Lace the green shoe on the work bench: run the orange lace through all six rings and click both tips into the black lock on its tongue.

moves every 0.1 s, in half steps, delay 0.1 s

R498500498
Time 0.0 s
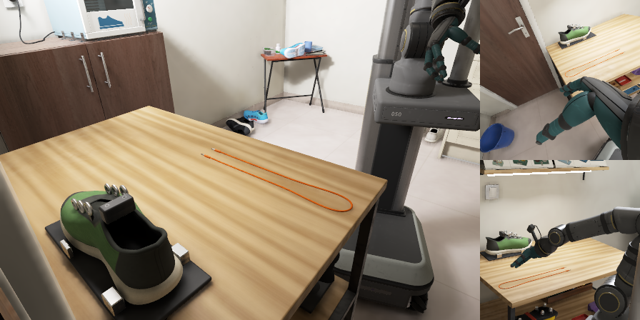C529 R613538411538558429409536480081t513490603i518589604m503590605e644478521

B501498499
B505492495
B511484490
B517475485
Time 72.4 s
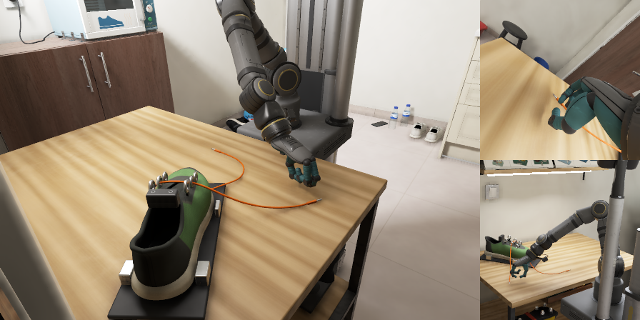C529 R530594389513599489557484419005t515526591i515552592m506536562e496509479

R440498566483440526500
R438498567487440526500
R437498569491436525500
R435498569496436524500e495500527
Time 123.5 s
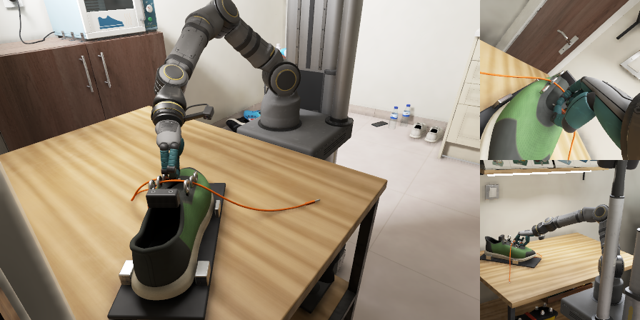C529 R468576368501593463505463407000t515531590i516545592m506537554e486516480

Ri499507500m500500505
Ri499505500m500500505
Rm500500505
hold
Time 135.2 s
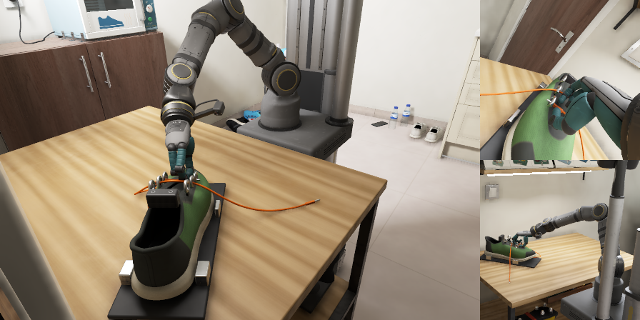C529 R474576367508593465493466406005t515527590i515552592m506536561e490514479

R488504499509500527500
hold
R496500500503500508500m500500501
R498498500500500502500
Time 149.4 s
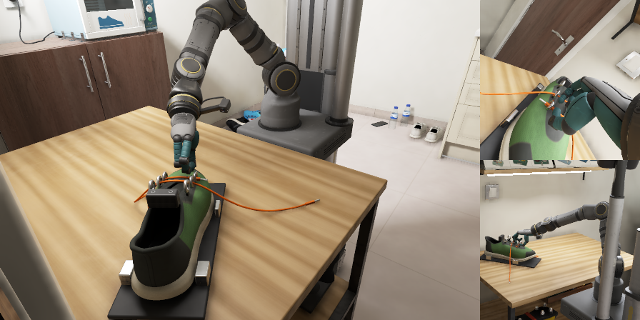C529 R475572369501593462496462408006t515526590i515552591m505537562e492511481

R521488504501500526500
R516492502502500520500
R508496503501500512500
hold
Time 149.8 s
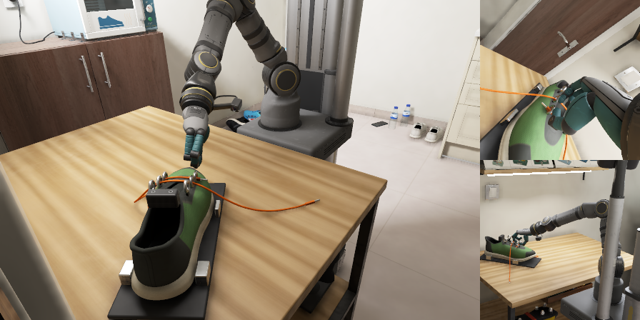C529 R478570369487592463502463407006t515526590i515552591m505537562e497507482

hold
hold
hold
R504506498498500500500
R508512495494500501500
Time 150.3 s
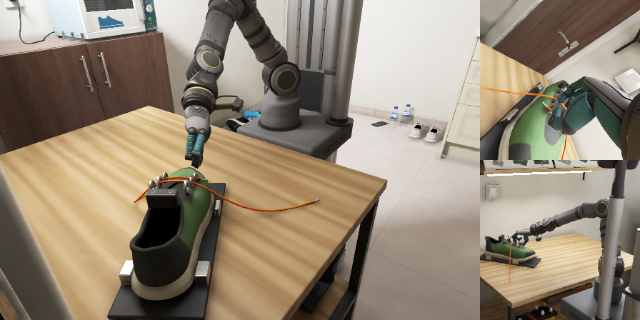C529 R478570370486592463503463407006t515526590i515552591m505537562e498507482

R511520493490498501500
R511522491488498503500
R507522491
R501518490
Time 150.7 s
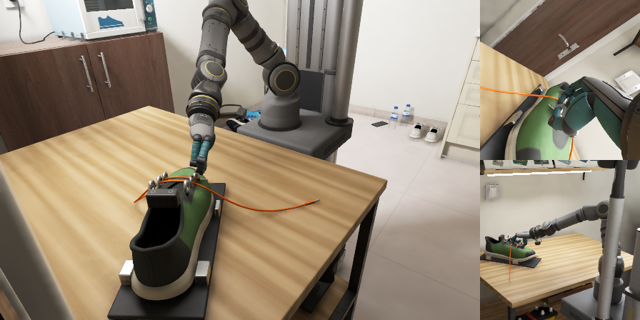C529 R480574368485589458504458409006t515526590i515552591m505537562e493510483

R497514492
R495510494
hold
hold
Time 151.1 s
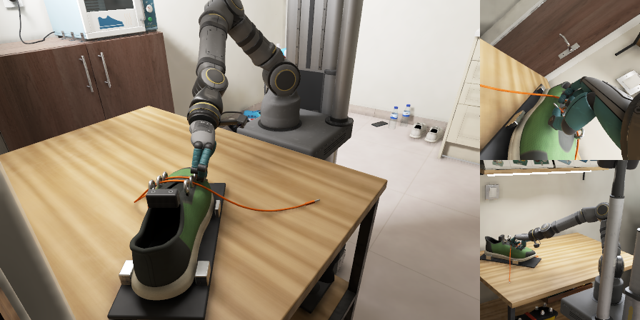C529 R480576367485589457504457410006t515526590i515552591m505537561e490513482

hold
Rt500504500i500495500
hold
Ri500495500
Rt500503500i501495500
Ri501495500
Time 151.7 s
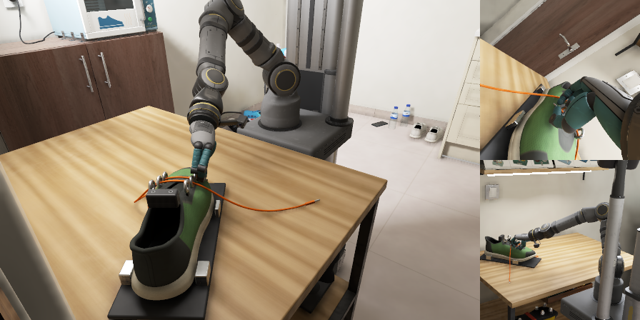C529 R480576367485589457504457410000t515529590i515548592m505537561e489513482

Rt500503501
Rt500503501
Rt500499500
Rt500501498i500497498
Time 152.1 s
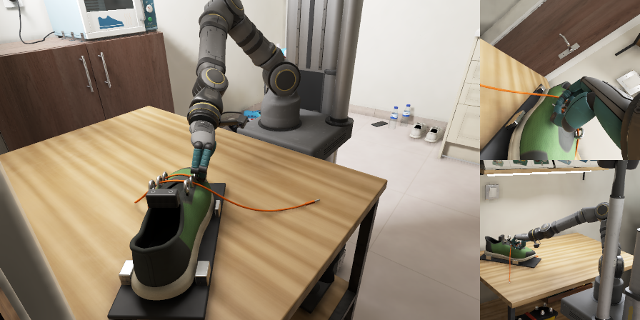C529 R480576367485589457504457410000t515532591i516544592m505537561e489513482

Rt501503497i501495497m500500498
Rt501505497i501495497
Ri501495497m500500497
Rt500505498m500500497
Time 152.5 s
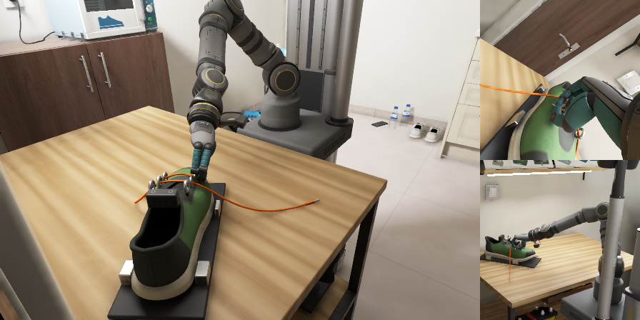C529 R480576367485589457504457410000t515531590i517543592m505537560e489513482

Rt500504499i500496498
Rt500502499i500498499m500500497
hold
Rm500500499
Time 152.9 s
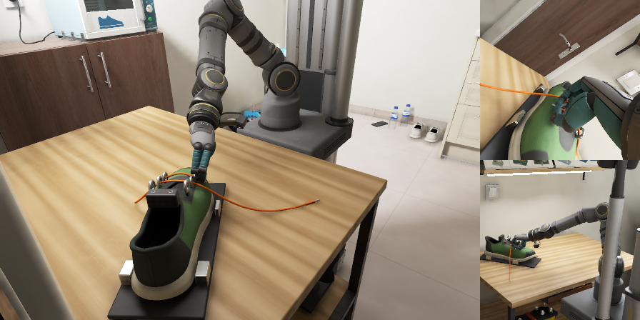C529 R480576367485589457504457410000t515531590i516543592m505537557e489513482

R502500500500500498500t500504498i500496497
R504498502501500492500t501505498m500500499
R510498501504498483500i501495497m500500498
R514496501509496475500
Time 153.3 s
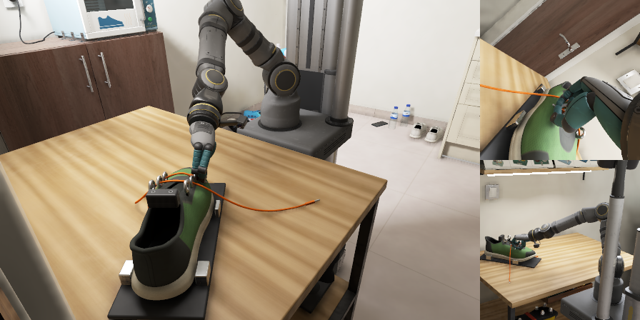C529 R481576367486589457503457410000t515531590i516543592m505537555e489513482

R522498500511494471500
R524498502510492477500
R529500505509486487500
R535500510508474501500
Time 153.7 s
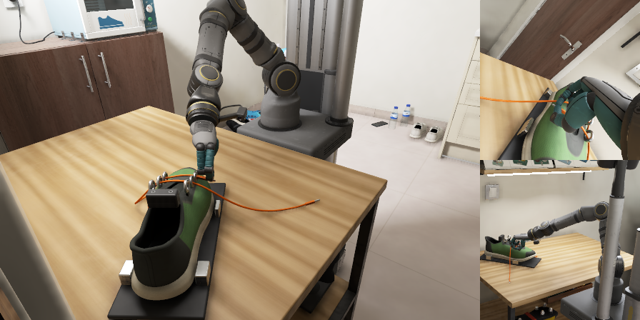C529 R485576367501593462500462407000t515532590i516543592m505537554e492512480

R542504520509462511500
R547508531510452519500e507494505
R551514543510448521500
R552520553510448521500m500501499
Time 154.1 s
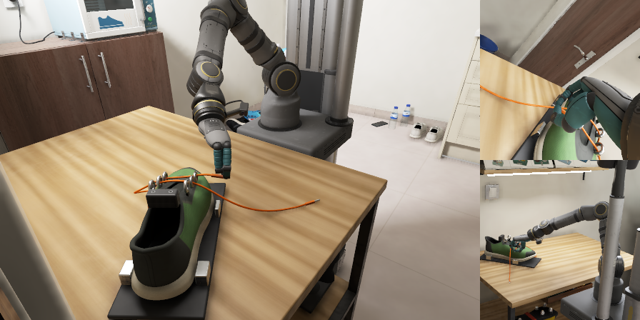C529 R492577370504595468520468408000t515532590i516543592m505537554e492511480

R552526559512454517500t501507497i501493496
R552532561515464512500t501508496i501492495
R554538557519476506500t501509495i502491494
R555542551522488498500t501510494i502491493
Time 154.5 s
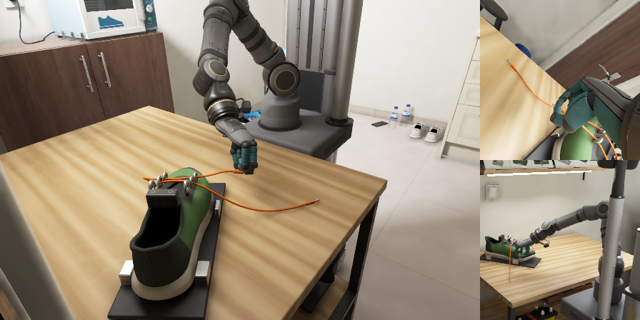C529 R501581380501597475549478416000t515532591i516543592m505538553e494509483

R559546544523494490500t501507496i502493495
R558550540522498482500t500505498i501495497
R554552539520500476500
R548552533517500474500
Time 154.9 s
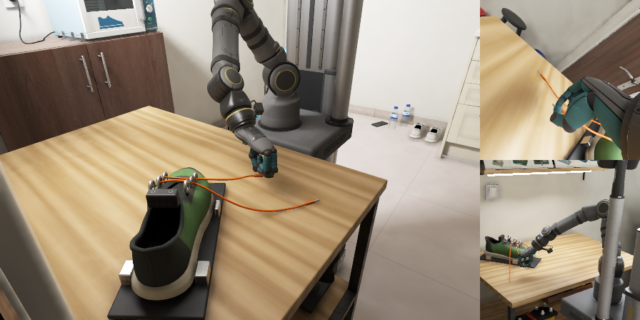C529 R512590389507599489554487417000t515532591i516543592m505538553e496508483

R537544524514500480500
R521532512509500487500
R509518505t500503499i500497498
Rt500501500i500499500
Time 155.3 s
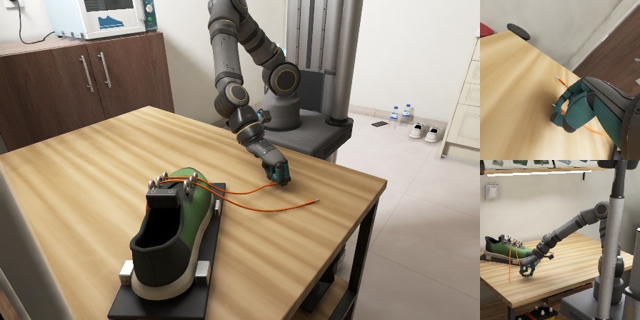C529 R519598394519598498552488415000t515532591i516543592m505538553e492511481

Rt500499500i500501500
Rt500498500i500502500
R498500500t500497500i500503500
Rt500496500i499503500
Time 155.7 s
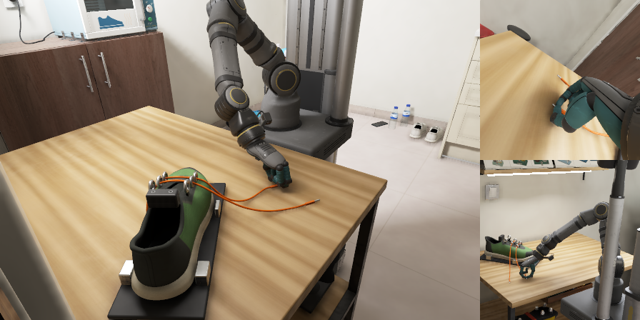C529 R520599395520598498552488415000t515531591i516544592m505538553e491512481

Rt500495500i499508500m500499503
Rm500500505
Rt500497500m500498506
Rm500499506
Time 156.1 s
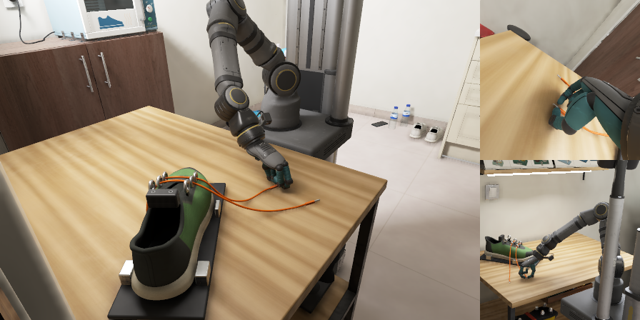C529 R520599395520598498552488415005t514526591i515551592m505537555e491512481

hold
Rt500499500m500500503
hold
Rt500499500
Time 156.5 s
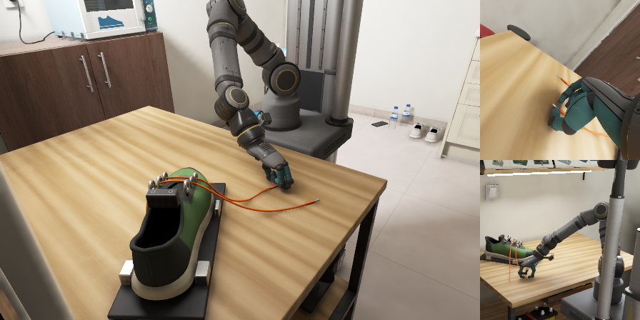C529 R520599394520598498552488415007t515525590i515553592m505536561e491512480

hold
hold
hold
Rt500501500
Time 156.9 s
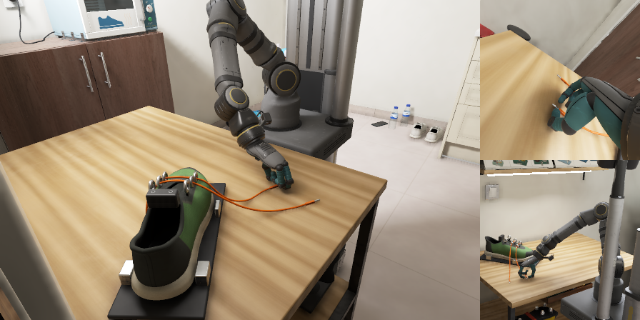C529 R520599394520598498552488415007t515525590i515553592m505536562e491512481

hold
hold
hold
hold
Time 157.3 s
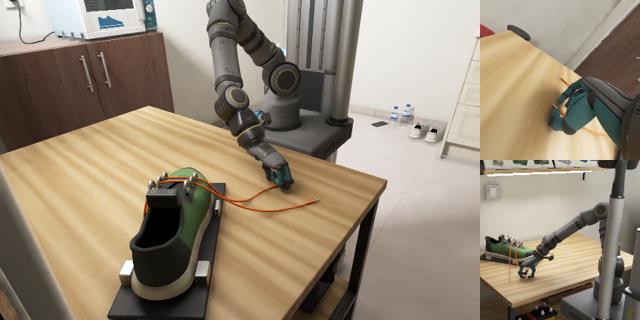C529 R520599395520598498552488415007t515525590i515553592m505536562e491512481

hold
hold
hold
hold
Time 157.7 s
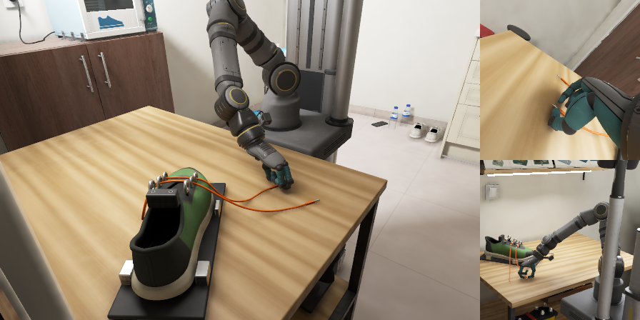C529 R520599394520598498552488415006t515525590i515553592m505536562e491512481

hold
hold
hold
hold
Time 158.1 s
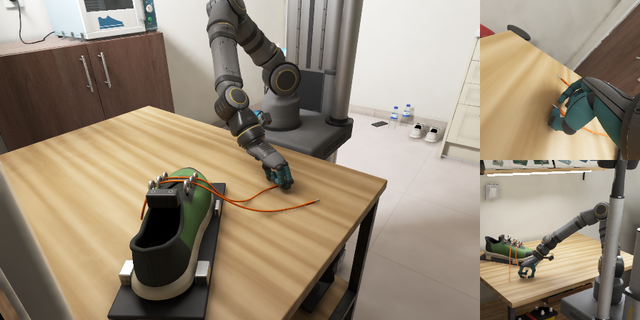C529 R520599394520598498552488415006t515525590i515553592m505536562e491512481

hold
R498490500
R496480498500500502500t500501500
R489468493497500510500
R483464490494498519500
R476468486492498523500
